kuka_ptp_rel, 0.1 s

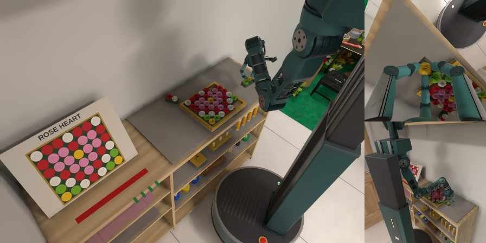R joints 51 9 111 -29 -91 -139, 280 -329 875, 0 -1 -100, 17 99 -1, 25, tips 0 -22 152, 18 11 152, -17 10 152. Torso joints 699. Base. Camera 129 765 1731, 29 -58 -76, -89 -45 0

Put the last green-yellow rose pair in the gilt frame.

PTP_REL {A1 -3.59, A2 -2.83, A3 2.97, A4 -1.37, A5 -1.37, A6 1.95}
GRIP(10.6)
